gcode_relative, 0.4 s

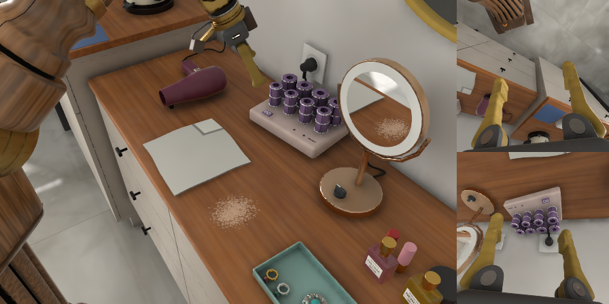R 536 -434 204, 16 -38 -91, 93 37 0, 100. L 398 181 275, 0 0 -100, 0 100 0, 100. Camera -177 -562 622, 71 19 -68, 23 -97 -4

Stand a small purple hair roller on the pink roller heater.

T1 G91 G1 X-1.1 Y0.5 Z0.2
